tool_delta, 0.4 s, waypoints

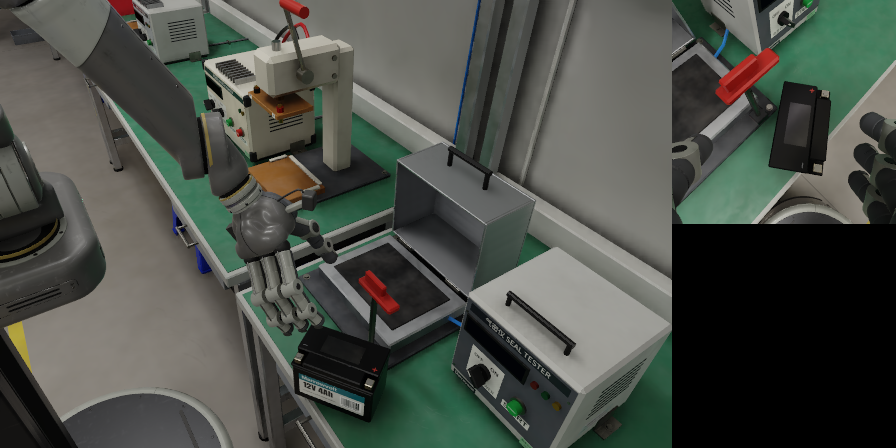R -32 586 574, 55 82 -15, -28 1 -96, 130, tips 0 -77 176, 30 76 178, 0 76 178, -30 76 178. Camera 810, 0 63 78, 100 -1 0

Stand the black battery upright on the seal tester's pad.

R487517516492499512501t500500500i500500500m500500500r500500500
